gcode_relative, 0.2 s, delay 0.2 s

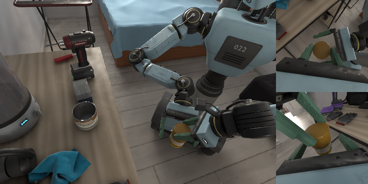R 538 -101 781, 91 22 -34, 23 -97 -2, 108. L 532 -101 838, -9 -52 -85, -98 18 -1, 56. Camera 832 -164 1276, -63 -24 -74, -45 89 9

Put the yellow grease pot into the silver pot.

T1 G91 G1 X-16.8 Y-9.3 Z-3.8 A0.0 B-0.1 C-1.0 S108.0
T2 G91 G1 X0.3 Y0.4 Z28.0 A0.0 B0.0 C0.0 S46.3
